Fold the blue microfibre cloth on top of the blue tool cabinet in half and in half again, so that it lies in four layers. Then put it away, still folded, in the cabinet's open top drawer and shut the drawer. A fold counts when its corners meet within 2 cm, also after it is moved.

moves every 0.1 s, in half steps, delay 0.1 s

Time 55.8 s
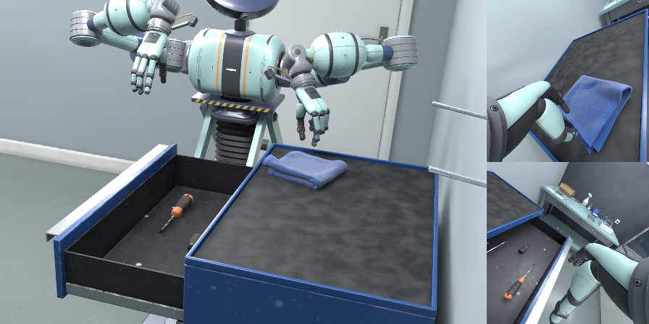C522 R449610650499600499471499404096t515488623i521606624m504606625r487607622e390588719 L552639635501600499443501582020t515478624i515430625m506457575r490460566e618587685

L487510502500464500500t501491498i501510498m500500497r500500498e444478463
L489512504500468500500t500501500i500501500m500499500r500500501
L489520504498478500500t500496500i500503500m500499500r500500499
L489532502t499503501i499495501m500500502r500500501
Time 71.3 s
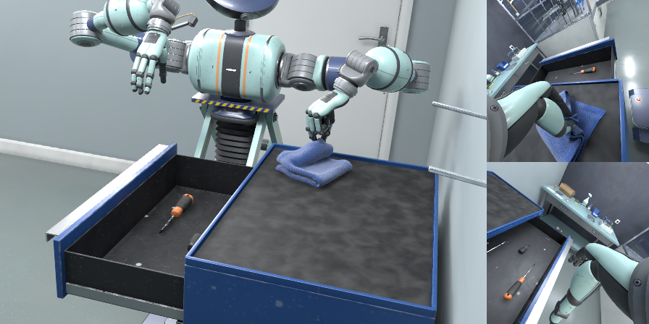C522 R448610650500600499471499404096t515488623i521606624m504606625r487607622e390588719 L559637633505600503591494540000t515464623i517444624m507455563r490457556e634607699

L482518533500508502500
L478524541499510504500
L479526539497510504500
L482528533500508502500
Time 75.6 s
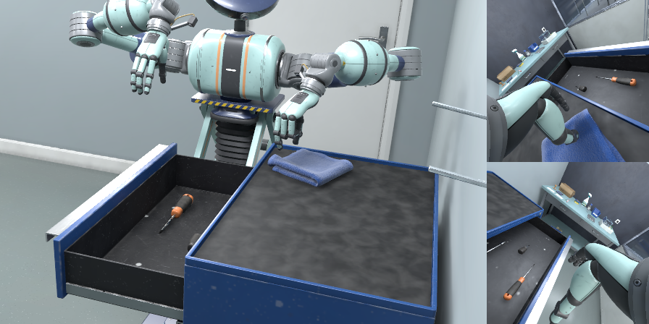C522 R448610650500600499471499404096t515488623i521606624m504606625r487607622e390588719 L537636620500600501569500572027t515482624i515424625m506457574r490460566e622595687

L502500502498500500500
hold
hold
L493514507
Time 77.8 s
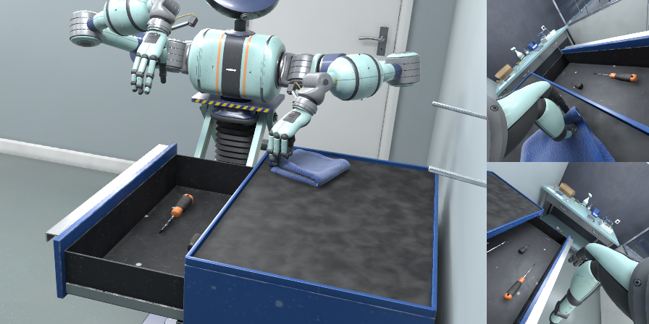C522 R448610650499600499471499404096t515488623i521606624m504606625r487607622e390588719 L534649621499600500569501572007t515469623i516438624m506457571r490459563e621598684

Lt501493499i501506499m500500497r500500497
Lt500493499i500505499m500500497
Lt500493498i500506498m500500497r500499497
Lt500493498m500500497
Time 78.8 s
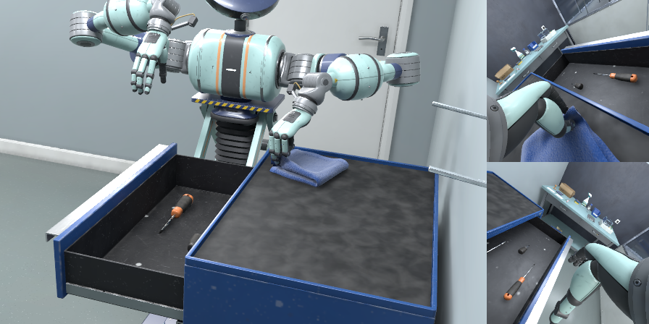C522 R448610650500600499471499404096t515488623i521606624m504606625r487607622e390588719 L534649621499600500569501572000t516463623i516444624m506456563r490457556e621598684

Lt501490497i502509497
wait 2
L502476500
L507454497498500500500i501510497e482480489
L512438492e481474491
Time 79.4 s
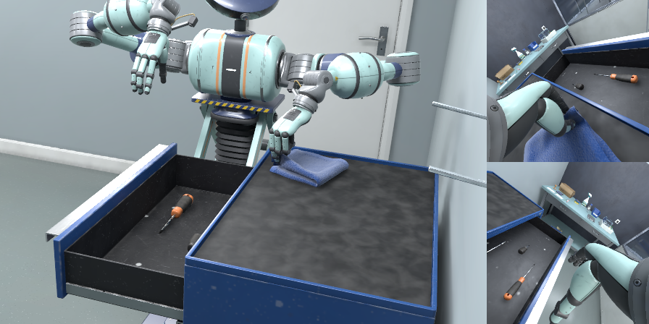C522 R449610650499600499471499404096t515488623i521606624m504606625r487607622e390588719 L534646620499600500569501572000t516463623i517445624m506455563r490457556e621597684

L517436487t500489497
L519440483i501510496
L519454485t501488496
L512474492t501488496i502511496
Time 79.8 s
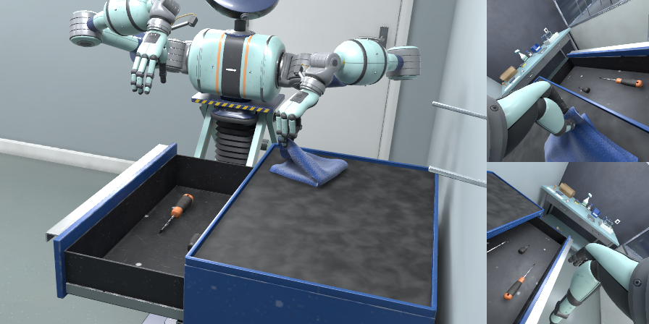C522 R448610650500600499471499404096t515488623i521606624m504606625r487607622e390588719 L537634617499600499569501572000t515463624i516445624m506455563r490457556e621594685

L506490499
hold
hold
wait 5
L514480492
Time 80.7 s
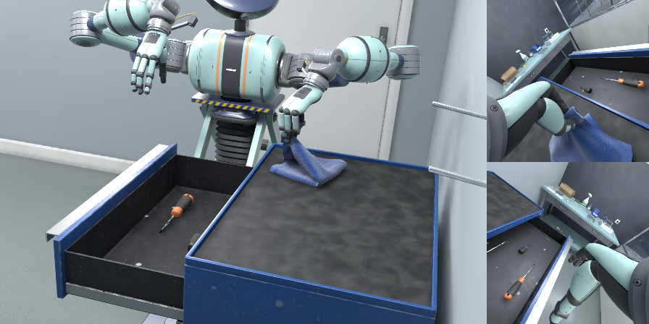C522 R448610650500600499471499404096t515488623i521606624m504606625r487607622e390588719 L538632616499600499569501572000t516463624i517445625m506455563r490457556e621593686

L526458480
L539444466500498500500
L546446459
L554454451500494500500e471482479
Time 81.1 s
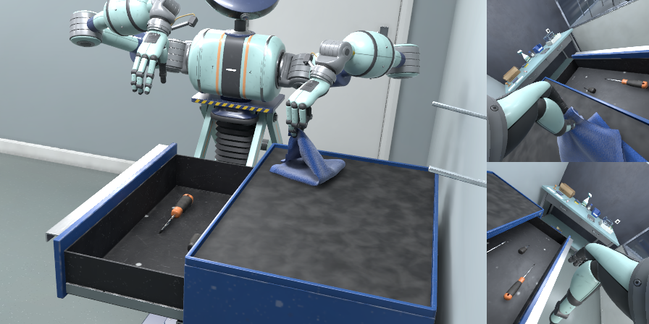C522 R448610650500600499471499404096t515488623i521606624m504606625r487607622e390588719 L543625611499600499569501572000t516463624i517445625m506455563r490457556e620592685

L563466444500490500500e471484479
L568480439498488502500e474492477
L568494437498486502500
L568508437496486501500t501487496
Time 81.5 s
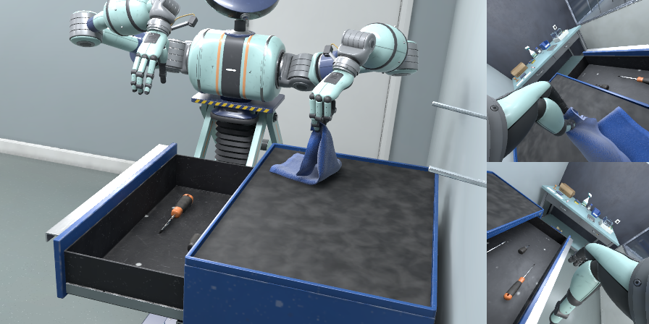C522 R448610650500600499471499404096t515488623i521606624m504606625r487607622e390588719 L556618599499600499565502576000t516463624i517445625m506455563r490457556e618590684

L565518443496486501500
L560532448496486501500
L555542455496488501500
L548550460496488501500i501512496
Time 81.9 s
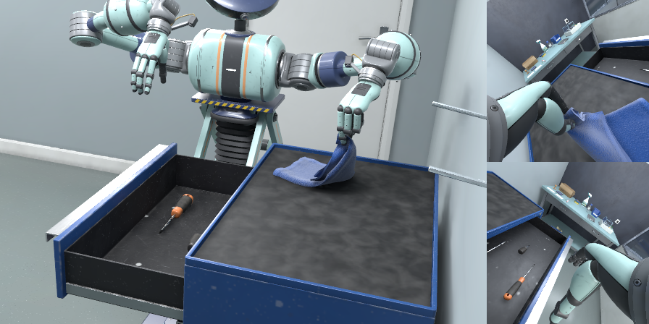C522 R448610650500600499471499404096t515488623i521606624m504606625r487607622e390588719 L571623585497600497555504583000t515462624i517445625m506455563r490457556e617594681

L543554465496490501500e476516473
L533552473498492502500
L524546482t502486495i502512495
L516544489498498500500i502513495
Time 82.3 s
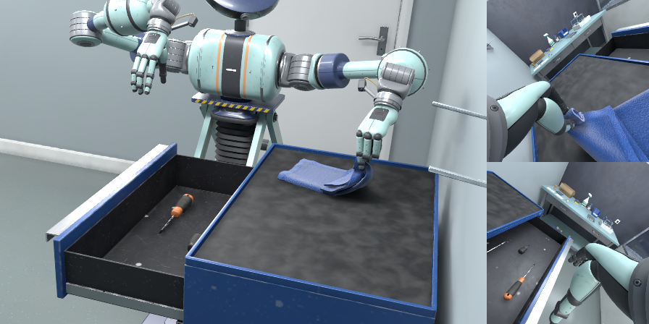C522 R449610650499600499471499404096t515488623i521606624m504606625r487607622e390588719 L578633578496600495550506586000t515463624i516445625m506455563r490457556e617597680

L513544494
L511542496
L507538497i502512495
L504522501t501492497i501506497m500500502r500501502
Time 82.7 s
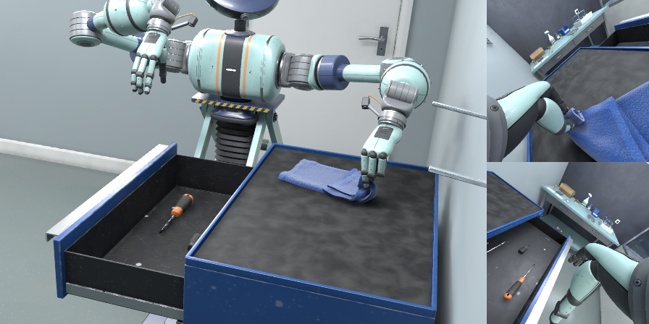C522 R449610650499600499471499404096t515488623i521606624m504606625r487607622e390588719 L582644574497600494549507587000t515463624i516446625m506455563r490457556e617602679

Lt501504500i500494500m500501507r500501505
Lt501512500i499487500m500500507r500502509
Lt501514501i499486501m500501509r500502508
Lr500501505
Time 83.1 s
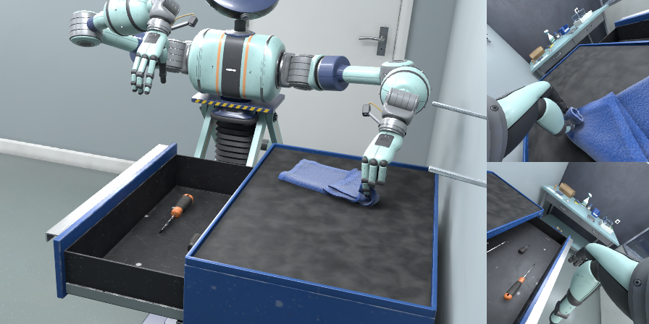C522 R448610650500600499471499404096t515488623i521606624m504606625r487607622e390588719 L582646574497600494549507587003t515466624i516440625m506456568r490458561e617602679

Lt499504500
Lt500501500i500499500
hold
hold
L499494506
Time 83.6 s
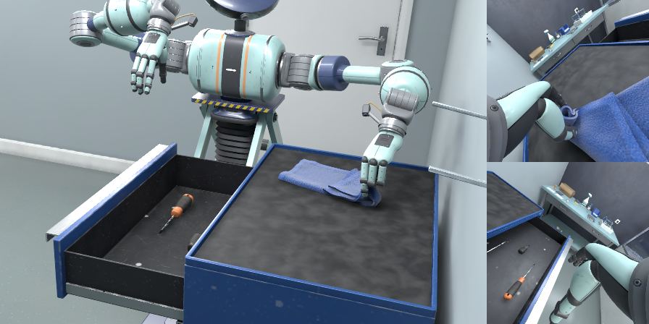C522 R448610650500600499471499404096t515488623i521606624m504606625r487607622e390588719 L582646574497600494549507587018t515476624i516430625m506457574r490460566e617602679

L499474506t500499500
L499452506t500501500i500498500
L498438512500498500500t500505500i500495500e471474481
L495438519502492500500t500507500i500494500
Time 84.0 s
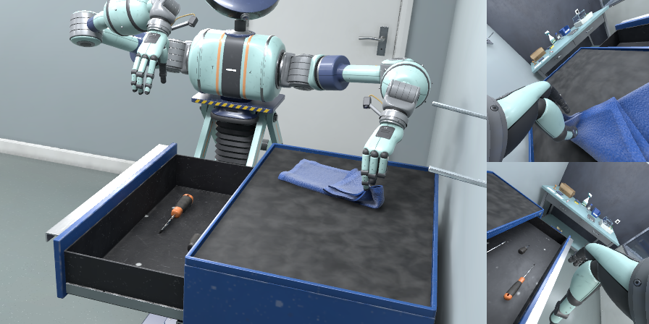C522 R448610650499600499471499404096t515488623i521606624m504606625r487607622e390588719 L582638575497600494549507587020t515477624i516429625m506457574r490460566e616599679

L491448529502480498500
L487462540502470498500
L483470550502464498500
L478474553502464498500
